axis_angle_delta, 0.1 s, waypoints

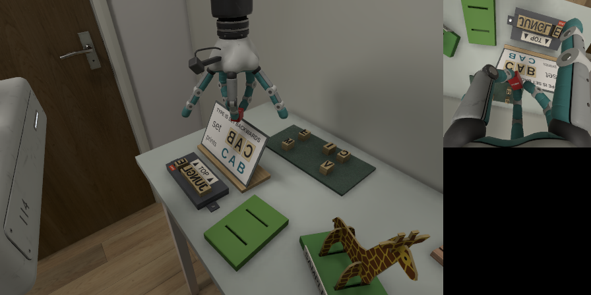R 505 184 190, -5 -7 -100, 56 83 -9, 27, tips 0 -21 146, 102 -33 138, 12 16 145, -13 20 147, -100 -32 140. Base. Camera 267 -270 482, 31 73 -61, 89 -45 -7

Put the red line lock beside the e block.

position: -4.4 3.8 -1.3; rotation: -0.10 0.07 -0.99 12.6; gripper: 1.3; thumb: 0.0 0.4 -0.1; index: 0.0 0.0 0.0; middle: 0.0 0.0 0.0; ring: 0.1 -0.4 -0.2; little: -0.1 0.0 0.0
base: 0.0 0.0 0.0
